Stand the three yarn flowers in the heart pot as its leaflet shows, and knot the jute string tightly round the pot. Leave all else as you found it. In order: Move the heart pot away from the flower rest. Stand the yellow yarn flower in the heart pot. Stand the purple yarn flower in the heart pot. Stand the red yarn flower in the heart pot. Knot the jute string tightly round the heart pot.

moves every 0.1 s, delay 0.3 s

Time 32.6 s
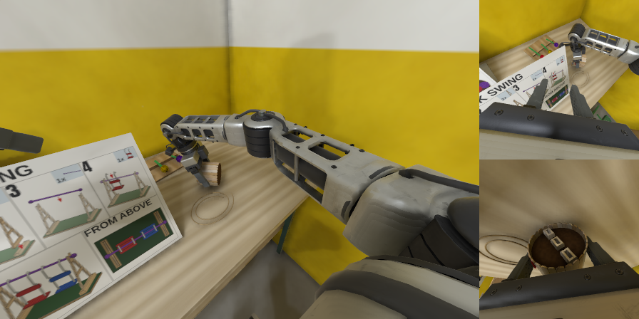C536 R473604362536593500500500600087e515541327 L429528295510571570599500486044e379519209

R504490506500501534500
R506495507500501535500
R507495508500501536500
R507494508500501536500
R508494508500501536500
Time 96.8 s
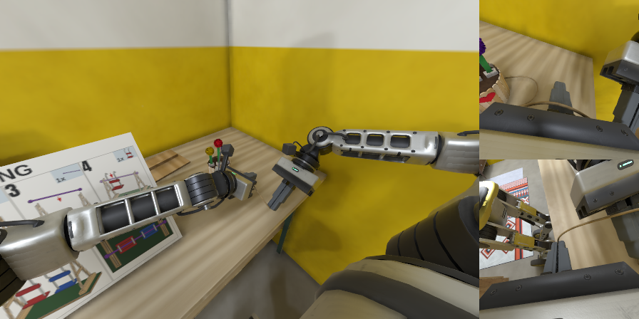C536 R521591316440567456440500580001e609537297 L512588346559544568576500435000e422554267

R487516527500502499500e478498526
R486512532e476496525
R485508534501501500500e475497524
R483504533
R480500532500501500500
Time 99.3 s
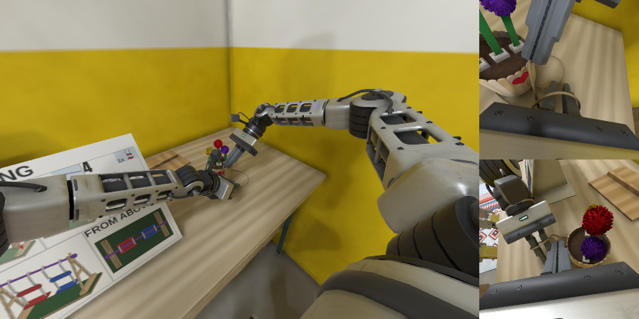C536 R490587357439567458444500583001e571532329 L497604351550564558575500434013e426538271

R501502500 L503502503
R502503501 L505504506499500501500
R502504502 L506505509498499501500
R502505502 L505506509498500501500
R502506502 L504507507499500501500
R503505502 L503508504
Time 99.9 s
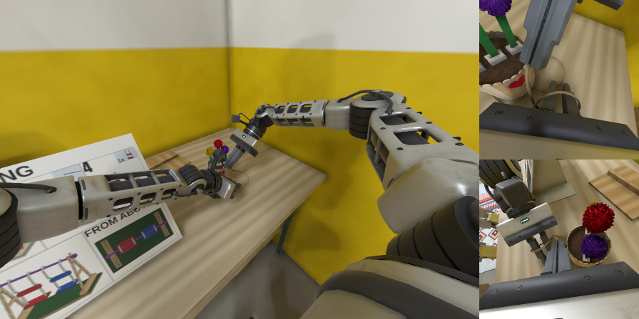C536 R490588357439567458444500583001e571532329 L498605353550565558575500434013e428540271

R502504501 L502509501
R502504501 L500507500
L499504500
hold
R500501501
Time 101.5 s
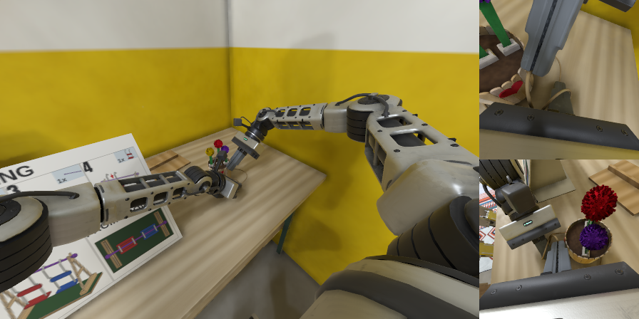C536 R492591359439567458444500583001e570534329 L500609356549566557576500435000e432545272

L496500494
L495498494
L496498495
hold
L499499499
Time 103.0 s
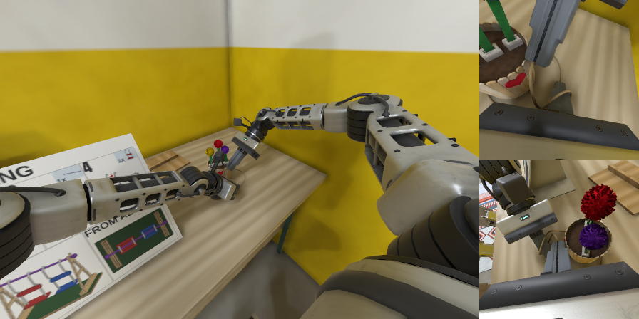C536 R492591359439567458444500583001e571534329 L498608353549567556576500435000e429542271

R515508505500504500500 L490493489502499498500e478503491
R517511506500509500500 L491491489504497497500e477507489
R516512507500513500500 L492489490505495496500
R517513506500515500500 L490489489505495496500
R518515506500514500500 L488489490505495496500
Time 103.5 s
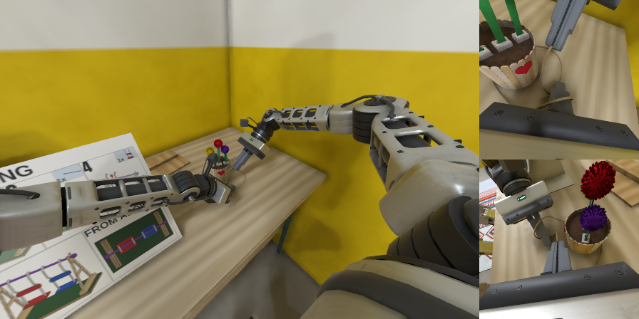C536 R498593361438567460446500584001e574534328 L494605349550564559576500435000e422540269

R518515505500514500500 L489488490506495496500
R516514505500513500500 L490489490505495497500
R512510504500510500500 L492491493504496497500
R508507503500506500500 L495494496
L498498498501499499500
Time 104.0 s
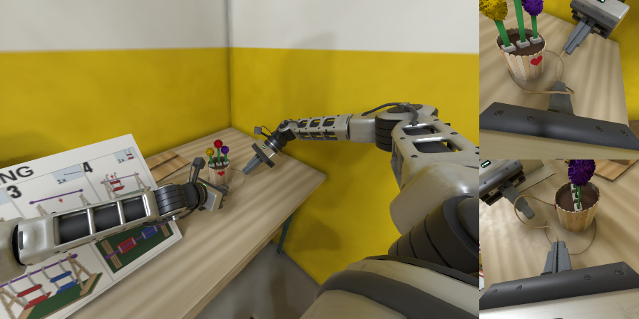C536 R506600364430567475467500594001e585537322 L489600344549555568581500442000e409552260

R501501500
hold
hold
hold
R500500500500499500500 L503500502500501500500
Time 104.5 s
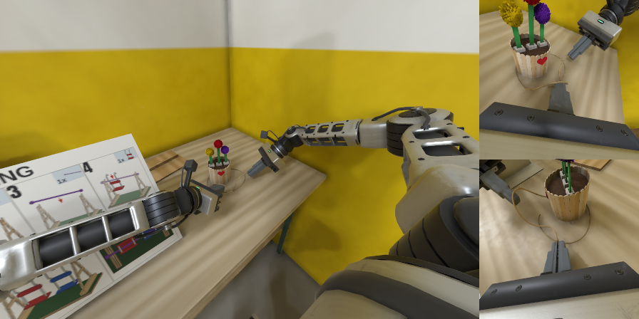C536 R510604365427567484479500598001e588538320 L486597341547550573584500446000e406557256

R499500499500497500500 L506499504
R498500498500495500500 L511498508501502499500
R497500497500493500500 L516496511502502499500e512497511
R495500494500491500500e491499506 L520495511502503499500
R492500491500490500500e489498507 L523493509502504499500
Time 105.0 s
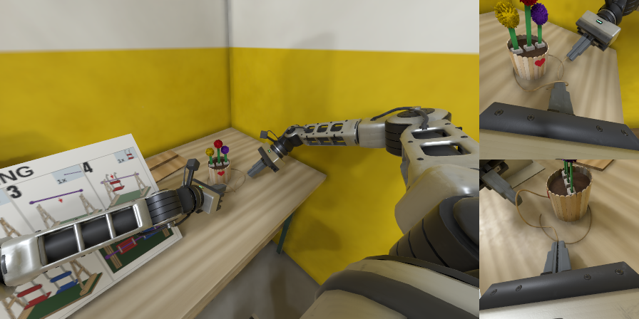C536 R510604365428567482476500597001e588538320 L488597342548550572584500445000e407557257

R489500488500490500500 L525492506502504499500
R488502485500490500500 L527492503502505499500
R487501484500490500500 L527491501502506499500
R486500485500491500500 L524492501501505499500
R486498486500494500500 L518494500501503499500
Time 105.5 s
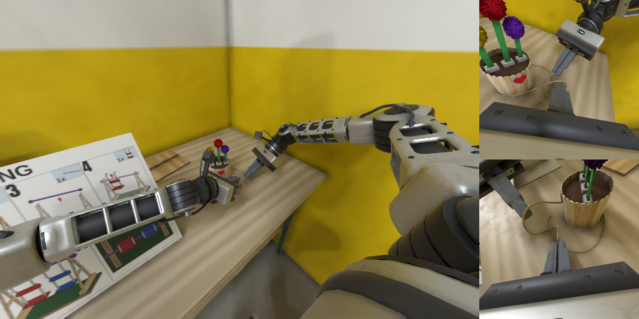C536 R506604360432567470460500592001e583537323 L500593347554546571580500440000e415554263

R488496487500497500500 L512496500
R489491490500498500500 L506499500
R491486493 L503502500499500500500
R492478497500500500500 L500505500498500501500
R493472500500502500500 L498507500497499502500
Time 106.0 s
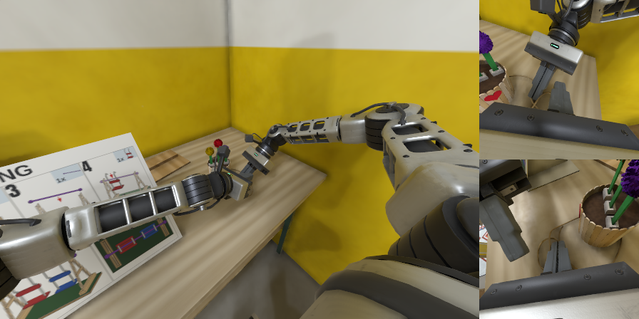C536 R499602353436567463450500586001e580537325 L510590347559544568576500435000e421553266

R492474502500503500500e502488499 L493510500497499503500e500492502
R492480502500503500500 L489511500497499503510e497489501
R491487502500504501500 L485512500496499504508e496487501
R491492502500505500500 L484512500494498504506
R491495502500505500500 L482512501494498505500
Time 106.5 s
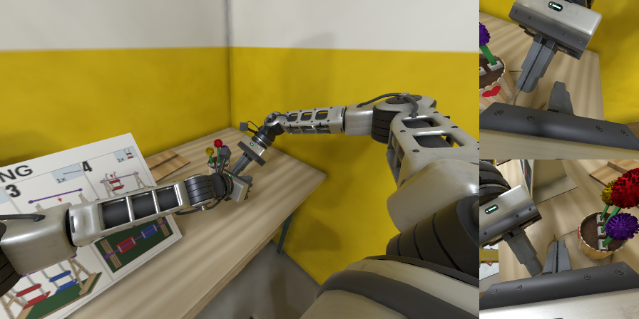C536 R495591352435567464452500587001e581533325 L508594347556549567576500436000e422551267

R491497503500505500500 L480513500494499505504
R491499503500505500500 L480513500495499504500
R491499503500505500500 L481511500495499504500
R493499502500504500500 L486509500496499503500
R496499501 L491505500497499502500
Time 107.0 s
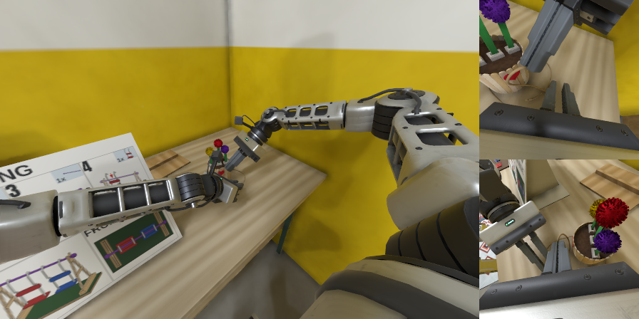C536 R490587353432567470460500591001e580531325 L499600347550559563578500438013e421544268

R498500500500501500500 L496503500
hold
hold
hold
L502501502500501501500
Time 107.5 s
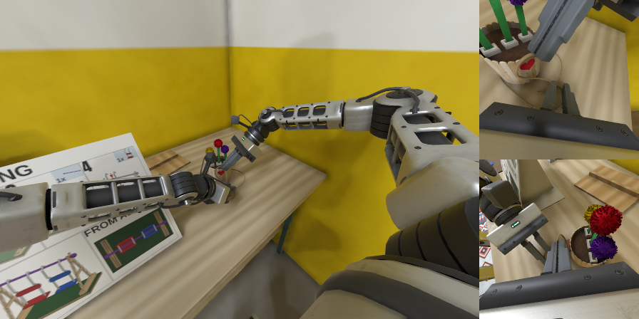C536 R487587354431567473464500593001e580530325 L493603348547564560579500439013e420540268

L505502506500502501500
L509504512499502501500
L511506515498503501500e521506508
L512506515499503501500e518514505
L509508512499502501500
L505509507
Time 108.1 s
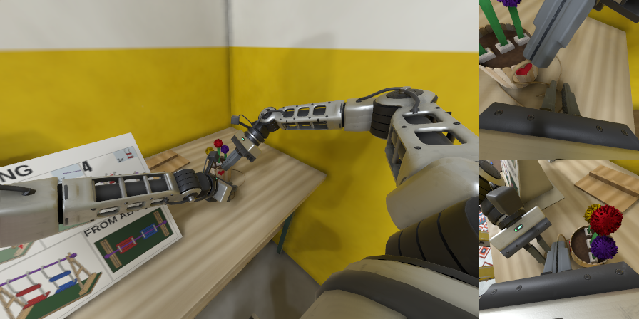C536 R487587354431567474464500593001e580530325 L495604350547565559578500437013e425538270

L502509502
L500508500
L500507500
hold
L500507500499500500488
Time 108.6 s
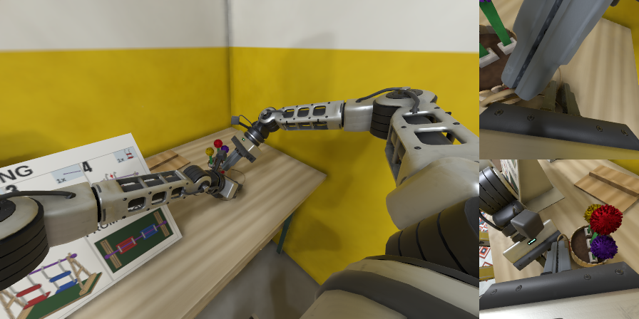C536 R487587354431567474464500593001e580530325 L499609355549567556576500435013e431545272

hold
L501507499
hold
hold
hold
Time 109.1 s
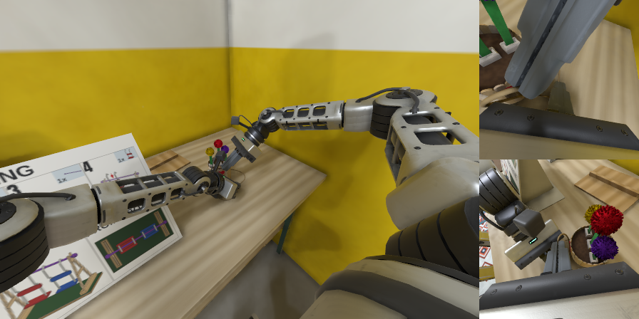C536 R487587354431567474464500593001e580530325 L499609356549566557576500435000e431546272

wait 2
R501499502 L502505499
R502498502 L502503499
R503496503499501501500 L503500498
R503494503 L504496497499498501500
R503492503500501501500 L508495497499493500500e508484504
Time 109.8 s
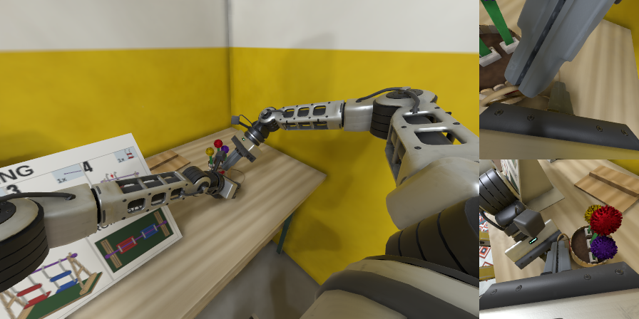C536 R488587354431567473464500593001e580530325 L499608356549566557576500435000e431545272

R504492502500501501500 L510496498500489500500e509490503
R504493502500501501500 L513499496500487500500
R504492503499501501500 L514500497500485500500
R504491503499501501500 L514499497500484500500
R504492503500501501500 L514499497500485500500
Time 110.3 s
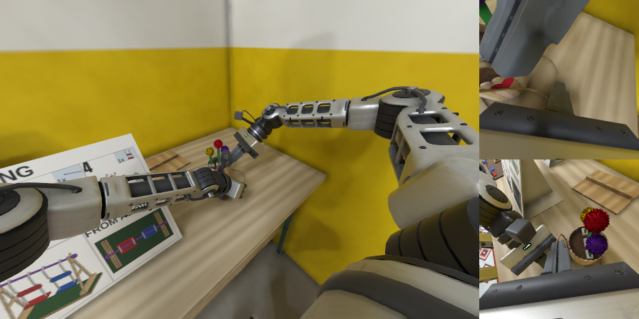C536 R490583355429566474466500594001e581530324 L502607354542567561583500444000e434541273

R503494502500501501500 L510500498500489500500
R502496501 L506500499500493500500
L503500500500496500500
hold
hold
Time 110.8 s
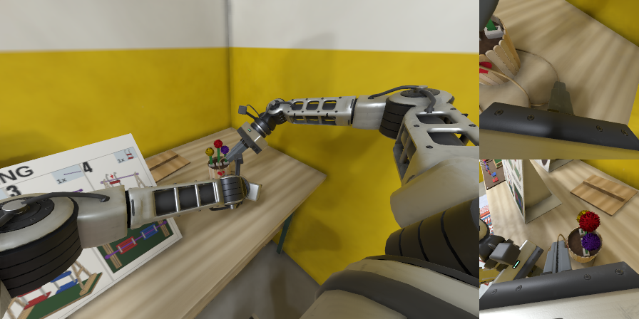C536 R491580357428564475467500595001e583529323 L509607353526567570594500465000e440546273

hold
hold
hold
hold
hold
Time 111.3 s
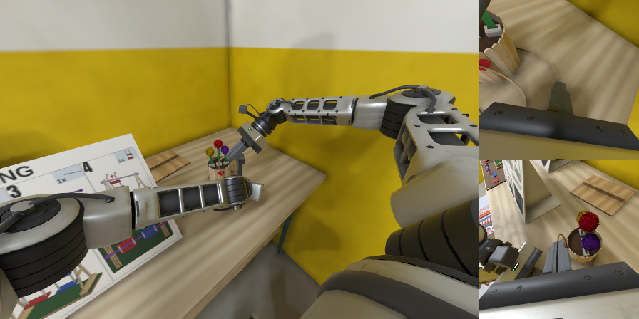C536 R492579357428564475467500595001e584529323 L509607353524567570595500467000e442547274

hold
hold
hold
hold
hold
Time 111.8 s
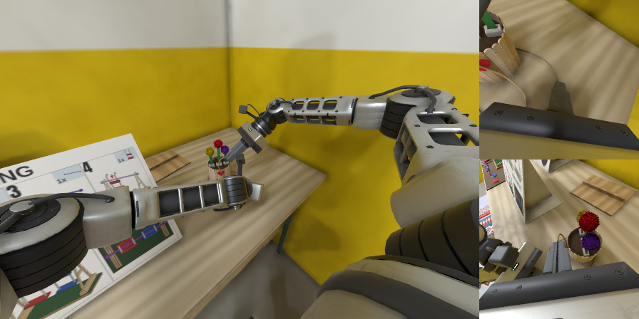C536 R492579357428564475467500595001e583529323 L509607353524567570594500467000e442547273

hold
hold
hold
hold
L500501500500502500500
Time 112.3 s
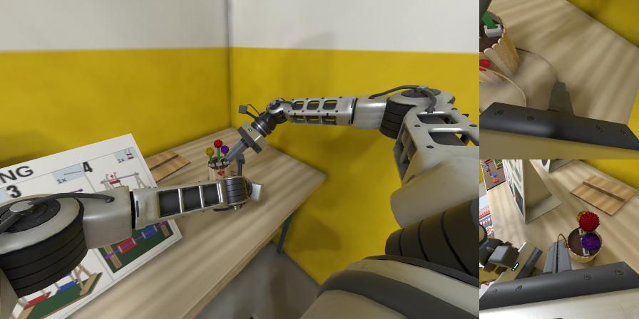C536 R492579357428564475467500595001e583529323 L509607353524567570594500467000e442547273

L500503500500503499512
R500499500 L500503500500502499500
L500501499500501500500
L500497498501501500500
R501499500 L499494497501502500500
R500498499 L498490495502503499500
R500497499 L498486492503504499500e486490499
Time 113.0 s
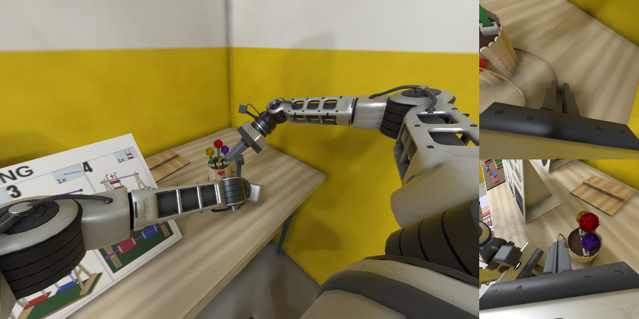C536 R492579357428564475467500595001e584529323 L509608352527567569593500465012e441547273

R500497499 L497485490503505499503
R500496499 L496488488503506498497
R500494498500500501500 L495491486504507498500
R499491497500501501500 L495493484504507498500
R499488496499502502500 L495494483503507498500
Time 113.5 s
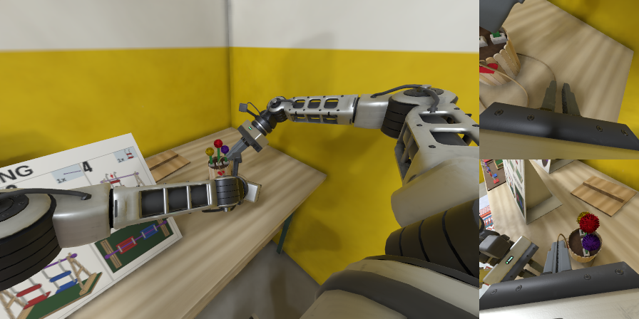C536 R492578356428564475467500595001e584529322 L508602349532564570591500459015e435543273

R498485495499502502500 L495495484503507498500
R497483494499502502500 L496495486503507498500
R494482493500503502500 L497496487503507498492
R491480490499505503500 L498496490503507498500
R489478489499506503500 L499496492503507498500
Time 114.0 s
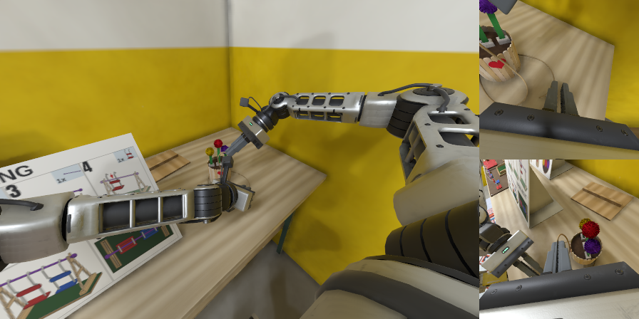C536 R491572355426562476469500595001e586528321 L506598341543558569585500448008e423544269

R493482488499506503500 L500496497503505498500
R499486488499505502500 L501497501503503497500
R510494488500502500500 L504498506503502497500
R519500488501498499500 L506499509503502498500e503513499
R527506485501496498500 L507499511503502498500
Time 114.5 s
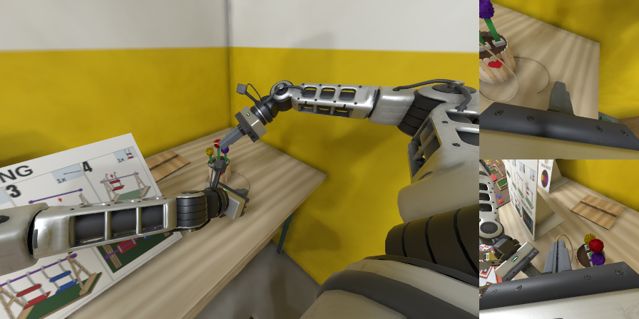C536 R487562350421558482478500598001e590527318 L505596336553552567578500438000e416545266

R531510482500493497500 L507499511503502498500
R534515476500489496500 L508498512e509507503
R536519472501486496500 L509498513e512508504
R534522470501486497500 L507497511500500499500e509505503
R530525470501486497500 L505495507e507502503
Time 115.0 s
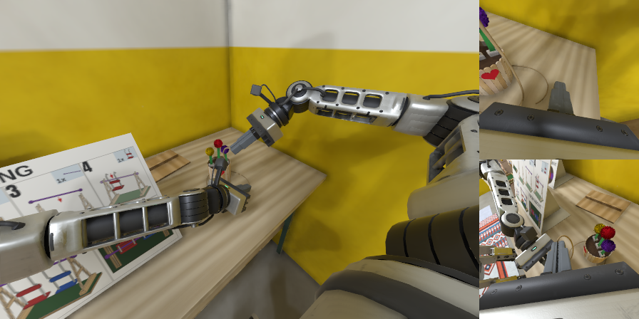C536 R498563342423560480475500597001e599530311 L508595340558546567576500435000e418550266

R526529470501487498500 L503492504e503498502
R523530472501489498500 L502491502501500500500e501494502
R520530473501490498500 L502490502e501494502
R518528475500491498500 L502491501501500499500e500495501
R514521481500493499500 L501492501e500496501
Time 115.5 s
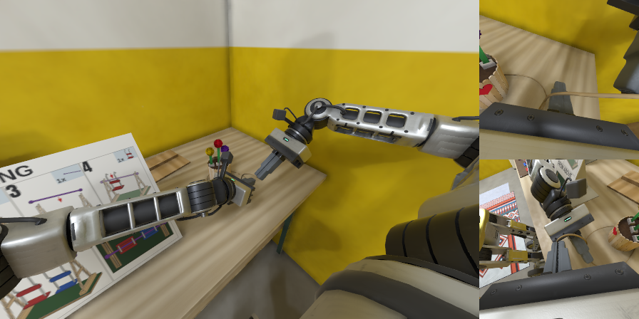C536 R514575326433565464452499588001e607536300 L511593345559545567575500434000e422552267

R509514488500495499500 L500495501e499497500
R504507494
hold
hold
hold
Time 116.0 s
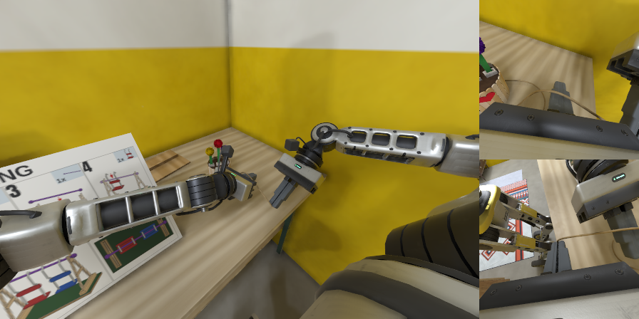C536 R522587315440566456441500581001e611539294 L512589346559544568575500434000e422549268

hold
hold
hold
hold
hold
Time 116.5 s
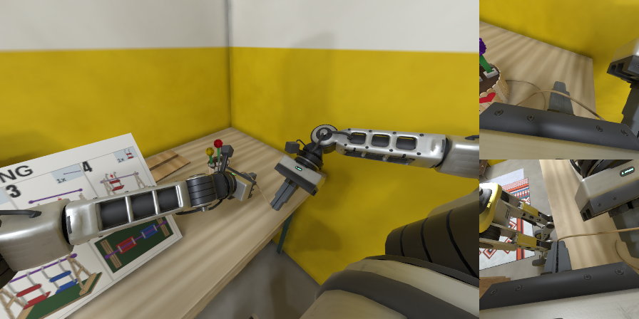C536 R523588314441567455440500580001e611539294 L512588346559544568576500434000e422549268

hold
hold
hold
hold
hold
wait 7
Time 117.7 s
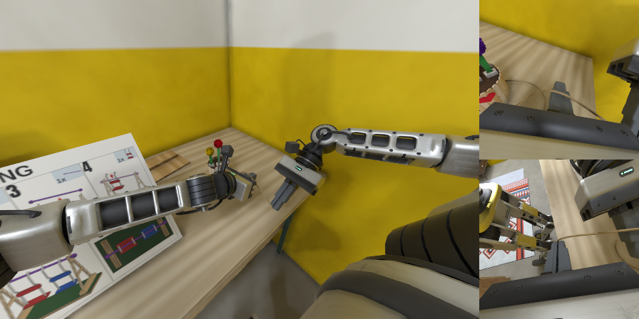C536 R523588314441567455440500580001e611539294 L512588346559544568575500434000e422549268

hold
hold
hold
hold
hold
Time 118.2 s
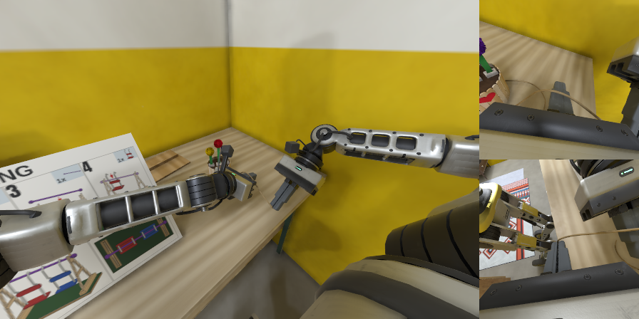C536 R523588314441567455440500580001e611539294 L512588346559544568575500434000e422549268

hold
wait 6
R497503500 L501500500
R492507499 L501500500501500500500
R486513499500501500500 L501500501502500499500
R483518501501502500500 L501501501502500498500
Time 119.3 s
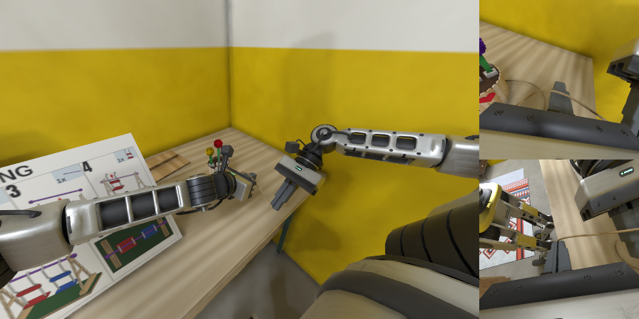C536 R523588314441567455440500580001e611539294 L512588346559544568575500434000e422549268

R484522507 L501501501502500498500
R486523513500502500500 L501501501503500498500
R488520521 L501500502502500498500e501517495
R489516527500502500500 L501500501501500498500e501514496
R490512533
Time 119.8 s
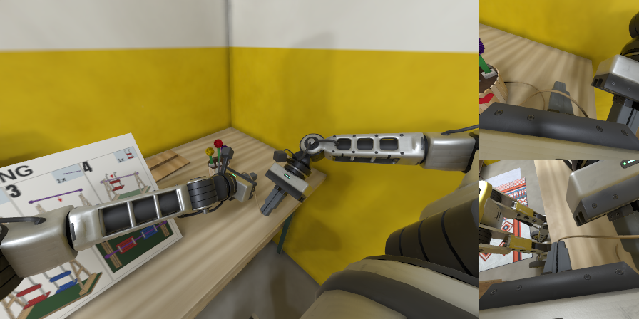C536 R516596315440567457441500581001e606537302 L512589346560541569575500434000e422553267

R490509536
R487506539501502500500 L503499498
R484502539
R481497533 L500501500
R480492530 L500502500e501506498
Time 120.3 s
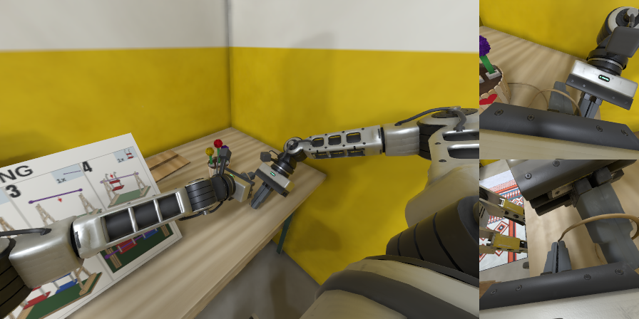C536 R510604329439567458442499582001e596535314 L511590348559538571577500436000e422558266

R482486524 L500503500500500501500e501507498
R484479518 L499505499498499502500e502503500
R487473511 L499508499497499503500
R491471505 L498511499496499503510
R495477501 L494514499495499504507
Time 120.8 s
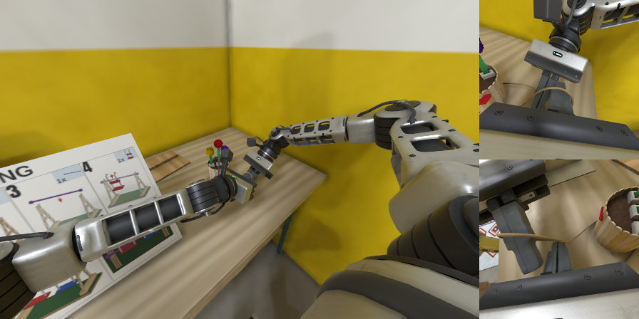C536 R501601347439567458443500582001e582535324 L513590347561538570576500435000e423560265

R497484500 L492514497494500505500
R498490499 L490514496492501507505
R499494499 L489515495491501507508
R500497499 L488515495492501507500
L488515495492501506500
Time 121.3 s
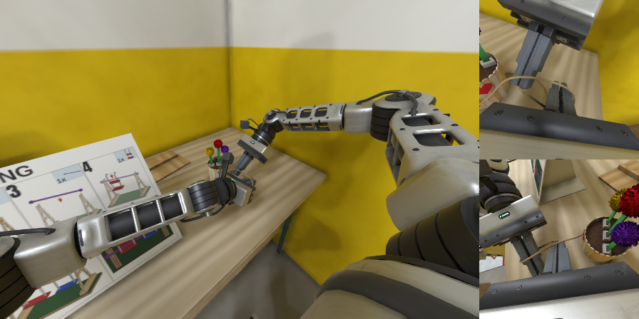C536 R497589350439567458444500583001e580531325 L510596346557547568577500436004e423557266

R500498500 L491512496494500505500e502483504
L494508498496500503500e501488502
L497504498
L499502499499500500503
hold
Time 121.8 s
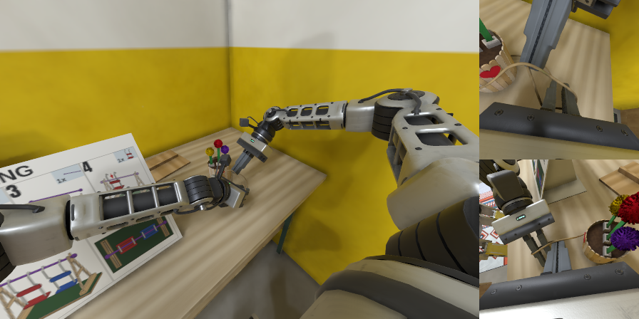C536 R496588349439567458443500582001e581531325 L504602344551562559576500435012e423546269

L500500500500500500497
hold
hold
hold
R500500501 L500500502500498500500
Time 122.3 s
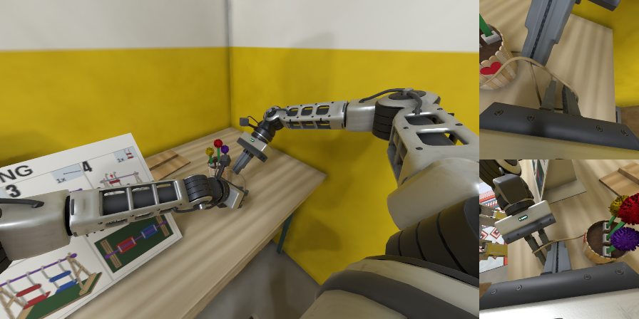C536 R496587349439567458444500583001e581531324 L504603343550564558575500434012e423544269

R500501503 L501501504500496500500
R500501505 L501502506499493500503
R499502507 L501502508499491500500
R498502509 L501502510499490500500
R499503509 L500502510499490501500
R499502506 L500501508500492501500
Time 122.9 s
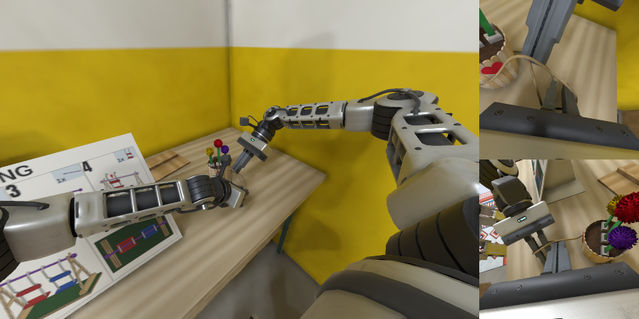C536 R496587350439567458444500583001e580531325 L504604345548564560578500437012e424546269

R499501504 L500501505500495500497
hold
hold
hold
hold
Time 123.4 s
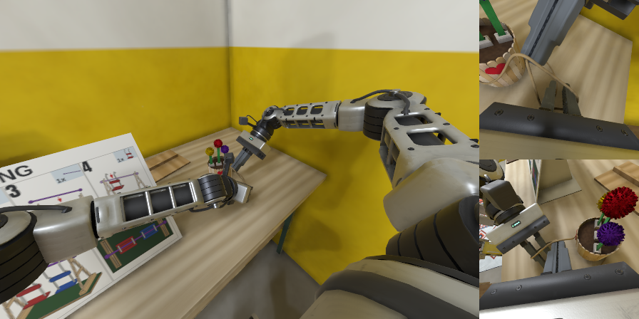C536 R496588354439567458444500583001e577532326 L504604349537566566587500451014e429550270

hold
R501500500 L501501502500498500503
R501501501 L502502505500495501500
R502502502 L503504508499492501500
R503503502 L503507509499491500500
R503503502 L502509506499493500500
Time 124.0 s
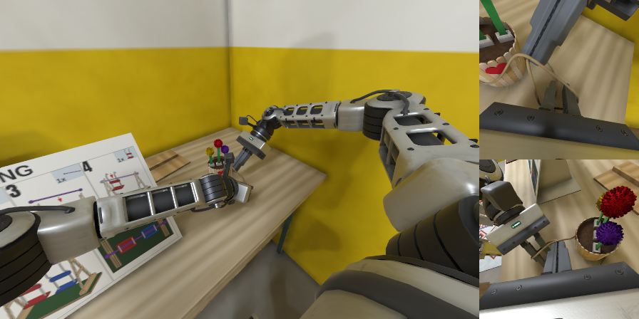C536 R496589354439567458444500583001e577532326 L504605350535566567588500453014e430550270

R503503503 L501510503
R502502502 L500509501
R501501502 L500506499
L500506499500500500497
L500506499499500500496
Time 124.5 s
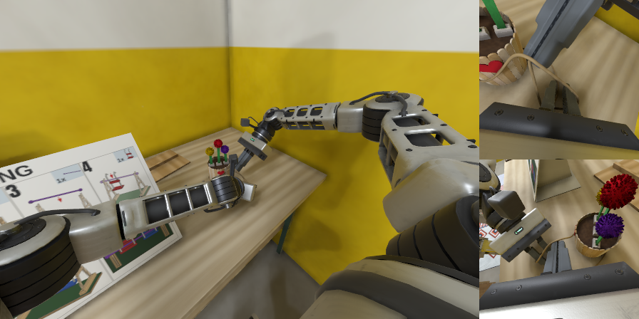C536 R497590355439567458444500583001e577532327 L505608353527567569593500463015e436554271

L500506499498500500510
L502506499498500500495
L500506500499500500492
L502506499499501500493
hold
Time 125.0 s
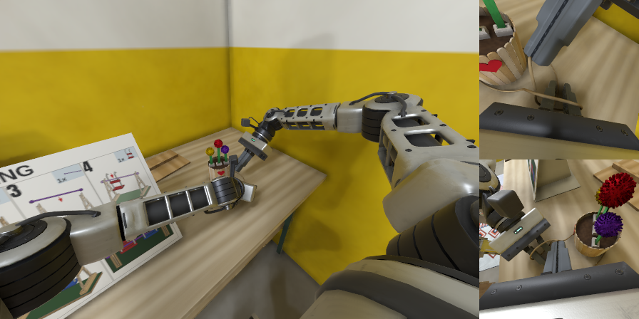C536 R498590356439567459444500583001e577533327 L505608353528566570593500463016e436554271

hold
hold
hold
hold
hold
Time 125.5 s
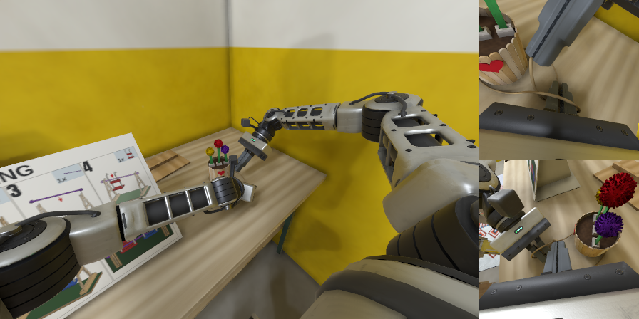C536 R498590356439567458444500583001e577533327 L505608354527566570593501463006e436554271

hold
hold
hold
L501505499
L501503498
L500500496
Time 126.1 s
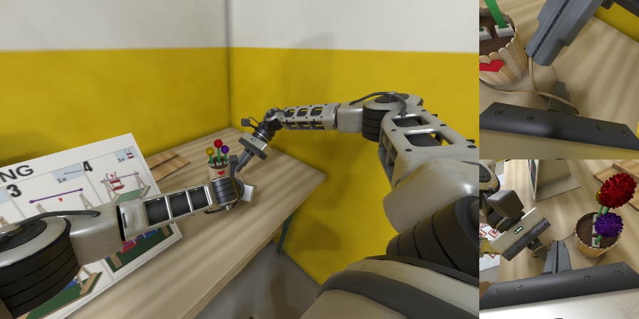C536 R498590356439567459444500583001e577533327 L505608353527566570593501463000e436554271

L499496493
L498493493e491492499
L498493495
L499496497
hold
